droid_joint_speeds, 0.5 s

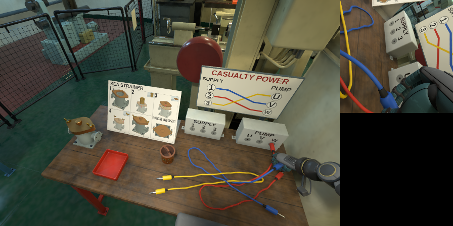R joints 103 61 76 117 -38 27 -66, 444 -185 129, 25 -15 -96, 72 69 7, 14, tips 13 23 105, 17 50 106, 4 50 105. Torso joints 578. Base. Camera 19 178 754, 70 17 -70, 24 -97 0

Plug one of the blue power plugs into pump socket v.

[-0.51, 0.30, -0.01, -0.58, -0.06, 0.55, -0.54, 1.00, 0.000, 0.000, 0.000, 0.000, 0.000, 0.000, 0.000, -0.002, -0.001, 0.000, 0.000, 0.000, 0.000]
